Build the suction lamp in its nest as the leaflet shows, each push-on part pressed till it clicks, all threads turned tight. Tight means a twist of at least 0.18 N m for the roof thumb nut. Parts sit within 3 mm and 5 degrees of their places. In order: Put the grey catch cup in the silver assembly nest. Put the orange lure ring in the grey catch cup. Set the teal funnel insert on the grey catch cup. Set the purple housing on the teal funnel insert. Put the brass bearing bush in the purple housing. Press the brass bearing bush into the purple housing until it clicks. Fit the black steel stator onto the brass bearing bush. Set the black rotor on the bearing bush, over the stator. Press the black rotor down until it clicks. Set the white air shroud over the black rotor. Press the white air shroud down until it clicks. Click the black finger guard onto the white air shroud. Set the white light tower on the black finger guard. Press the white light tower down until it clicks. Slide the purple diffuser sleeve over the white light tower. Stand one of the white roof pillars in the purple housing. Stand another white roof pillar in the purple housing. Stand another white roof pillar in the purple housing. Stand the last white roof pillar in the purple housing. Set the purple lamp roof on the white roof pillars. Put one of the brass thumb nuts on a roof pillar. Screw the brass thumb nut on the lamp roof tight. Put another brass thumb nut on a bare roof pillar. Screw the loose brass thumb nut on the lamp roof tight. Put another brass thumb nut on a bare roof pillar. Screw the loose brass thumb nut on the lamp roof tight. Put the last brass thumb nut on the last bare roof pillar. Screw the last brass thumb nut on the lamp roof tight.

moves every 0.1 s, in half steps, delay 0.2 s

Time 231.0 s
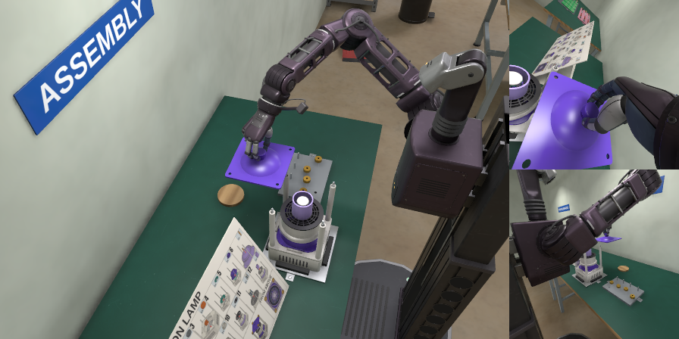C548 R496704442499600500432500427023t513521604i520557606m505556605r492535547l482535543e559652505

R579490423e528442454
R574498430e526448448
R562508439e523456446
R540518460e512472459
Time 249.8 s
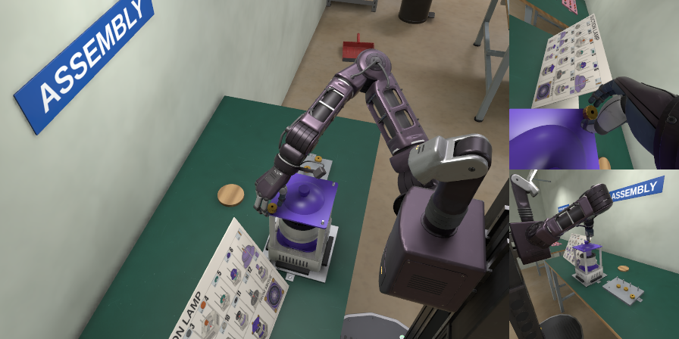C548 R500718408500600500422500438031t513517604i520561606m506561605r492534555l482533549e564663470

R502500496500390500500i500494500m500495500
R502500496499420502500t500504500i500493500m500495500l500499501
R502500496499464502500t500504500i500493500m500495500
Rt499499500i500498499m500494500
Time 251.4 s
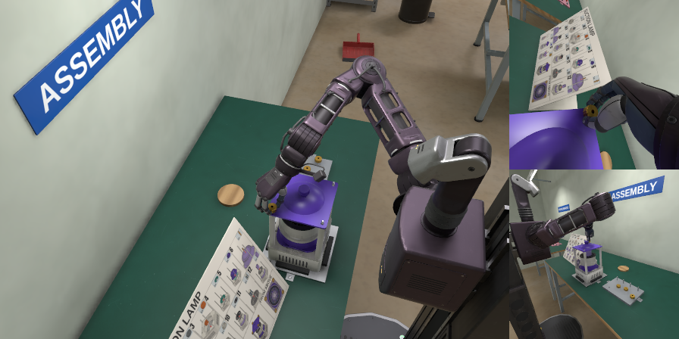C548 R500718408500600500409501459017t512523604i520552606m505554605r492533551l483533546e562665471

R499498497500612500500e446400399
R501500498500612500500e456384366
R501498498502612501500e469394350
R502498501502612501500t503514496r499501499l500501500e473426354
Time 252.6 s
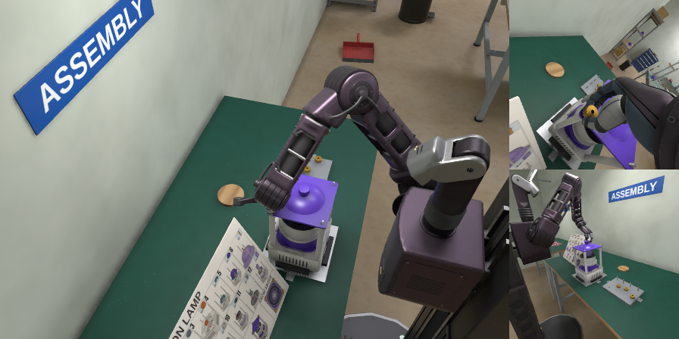C548 R500718409500600500512500599020t513522604i520553606m505555605r491535547l482535543e541634417

R502500496500388500500t499495500i500507500r500499503e540506590
R502500496500390500500t499500500i500503500r500499506e539530618
R500500496498390499500l501498503e539558636
R499500497500390500500r500500504l501499503e547572633
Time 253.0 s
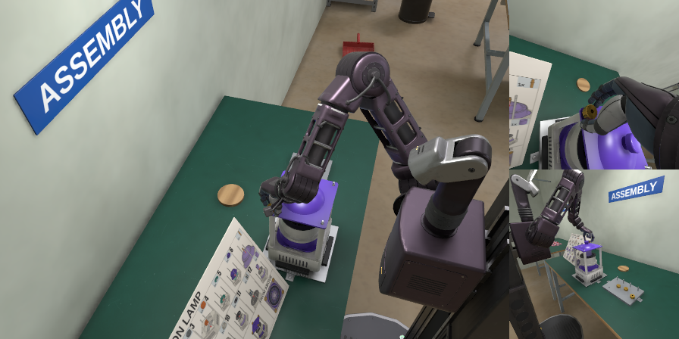C548 R500718409500600500442500582033t513516604i520561606m505561605r491535550l482534545e548633430

R501500498499392502500e552578618
R501498498499398502500e551576593
R499498497500404500500l500500501
R499500497500408500500l500500501
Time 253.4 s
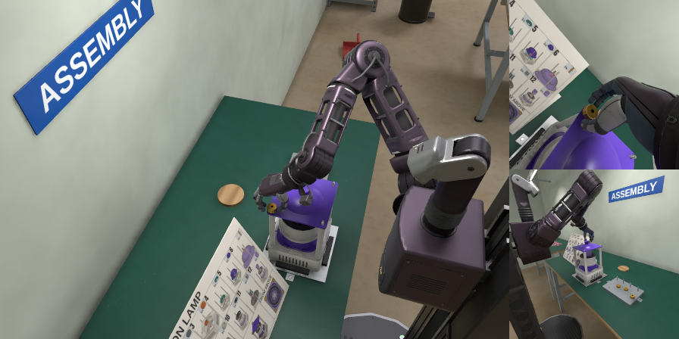C548 R500718409500600500401500513031t513517604i520561606m505561605r492534555l482533549e558647457

R499500497500410500500e511570544
R499500497500410500500e491598545
R500500500500402500500e473604531
R502500501500394500500t500505500i500494500m500495500
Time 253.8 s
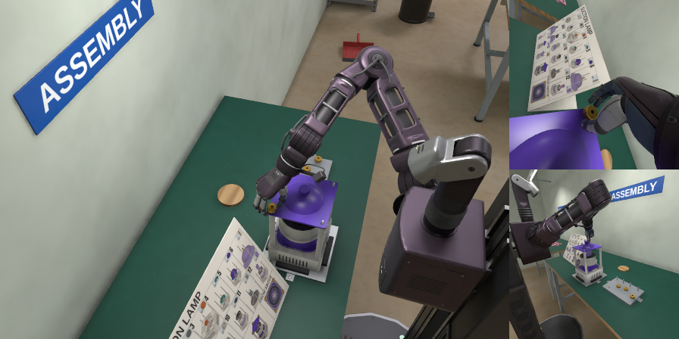C548 R500718408500600500415500447031t513517604i520561606m505561605r492534555l482533550e564660469

R501500498500390500500
R501500494499396502500t500505500i500493500m500495500
R503500495499434502500t500504500i500493500m500494500
R502500496500476500500t500499500i500493500m500495500
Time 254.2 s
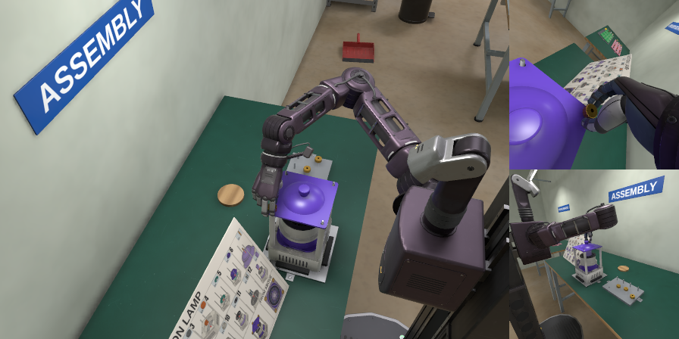C548 R500718409501600500475501403024t513521604i520557606m505558605r492534555l482533550e556677471

Ri500498500m500494500
Rt499505499i499496499m500498499
R500500500502508501500t500513497i499494498m500497498r500500498l500500499
R500500500502546501500t500516496i499493497m500496497l501500498
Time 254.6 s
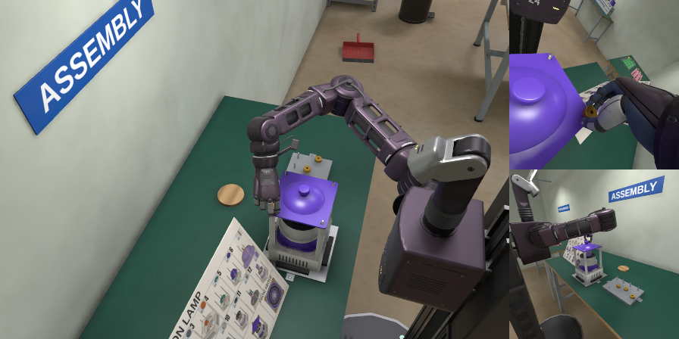C548 R500718409500600499504499400020t514520605i520552606m505553606r492534555l482533550e550679469

R499500497502586501500m500494497r500500497e555476524
R499500497500604500500t501515496i498491497m499492497l501500498
R499500497499604502500t502516496i498490497m499491497r500500498l501500498e550452507
R498500499499602502500r500500498l500500498
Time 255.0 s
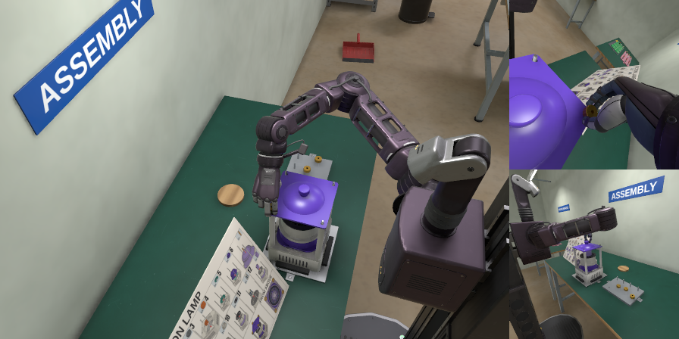C548 R500718409500600501472501404018t513523604i521552606m506554605r492534553l482533548e556677472

R498498499500598500500r500500498l500500498
R498500499500600500500t503515496r500500498l500500498
R498500499500604500500
R498500499500608500500r500501498l500501499
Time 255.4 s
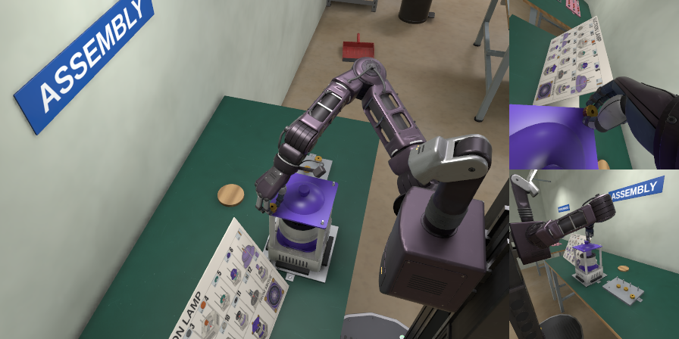C548 R500718409500600501414501449017t512523604i520552606m505554606r492534551l482533546e563667471

R499500497500610500500e443422422
R499500497500610500500e450388385
R501500498500612500500e462382358
R503500499502614501500r500501499l500501499e470396342
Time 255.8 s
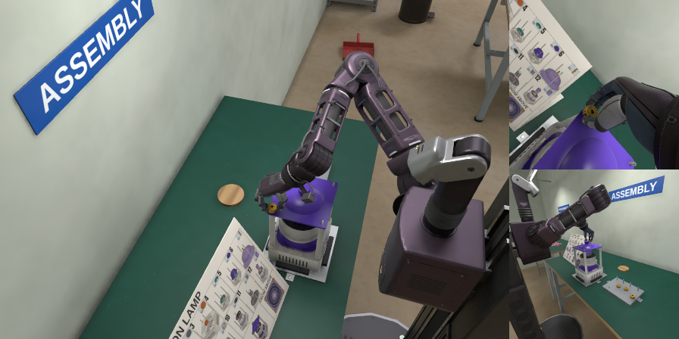C548 R500718409501600500403501525017t513523605i521551606m505554605r492535549l482534544e553655460

R502500501502614501500e470436359
R503500499502614501500e465476392
R503500499500610500500e466494411
R503500499500588500500t501509498i499495498m500495498e477498430
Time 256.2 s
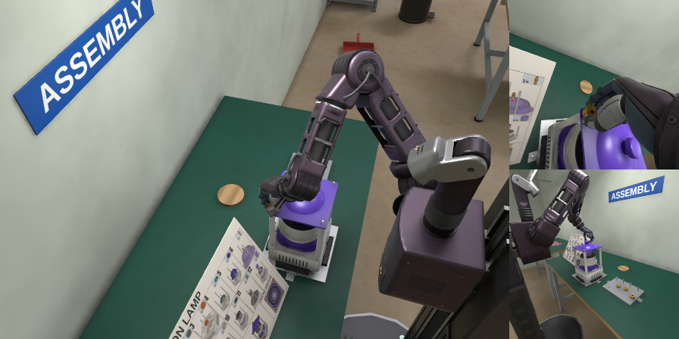C548 R500718409500600500454500589017t514523605i521551606m505553605r492535548l482534543e546635430

R504500497500546500500t500501500i500499500m500499500
R502500496500492500500t500498500i500502500m500502500
R501500498500436500500t500496500i500504500m500504500
R501500498500402500500t500493499i500511499m500508499r500500501l500500501
